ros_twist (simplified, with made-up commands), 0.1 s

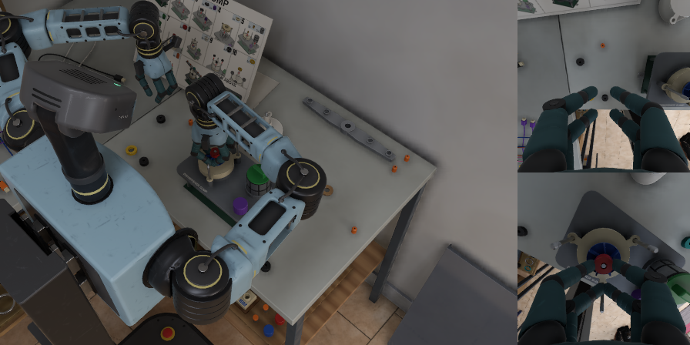R 392 92 146, 0 0 -100, 54 -84 0, 18, tips 18 -17 129, 19 17 130, -19 5 127, -19 -5 127. L 417 310 202, 0 0 -100, 0 -100 0, 16, tips 19 16 131, 19 -16 131, -19 -16 131, -19 16 131. Base. Camera -145 -567 1230, 43 41 -81, 68 -73 0

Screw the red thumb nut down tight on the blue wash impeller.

right_twist: {linear: {x: -0.007, y: 0.012, z: 0.000}, angular: {x: 0.00, y: 0.00, z: -0.72}}
right_gripper: {position: 0.003}
right_thumb: {thumb_x: 0.000, thumb_y: 0.000, thumb_z: 0.000}
right_index: {index_x: 0.000, index_y: 0.000, index_z: 0.000}
right_middle: {middle_x: 0.000, middle_y: 0.000, middle_z: 0.000}
right_ring: {ring_x: 0.000, ring_y: 0.000, ring_z: 0.000}
left_twist: {linear: {x: 0.000, y: 0.000, z: 0.000}, angular: {x: 0.00, y: 0.00, z: 0.00}}
left_gripper: {position: 0.016}
left_thumb: {thumb_x: 0.000, thumb_y: 0.000, thumb_z: 0.000}
left_index: {index_x: 0.000, index_y: 0.000, index_z: 0.000}
left_middle: {middle_x: 0.000, middle_y: 0.000, middle_z: 0.000}
left_ring: {ring_x: 0.000, ring_y: 0.000, ring_z: 0.000}
cmd_vel: {linear: {x: 0.000, y: 0.000}, angular: {z: 0.00}}
